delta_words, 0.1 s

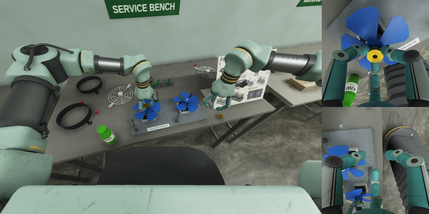R 259 411 339, 0 100 0, -35 0 -94, 43, tips 0 -29 146, 26 15 146, -26 15 146. L -82 471 380, 0 100 -1, 99 0 12, 26, tips 0 20 146, 19 -11 146, -19 -12 146. Base. Head 0 52. Camera 586, 0 79 62, 100 0 0

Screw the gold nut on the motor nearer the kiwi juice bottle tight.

R right 0t500499500i500500500m500500501 L up 1 near 1 cw 39 close 15t500487494i484511491m515509492 B500500500
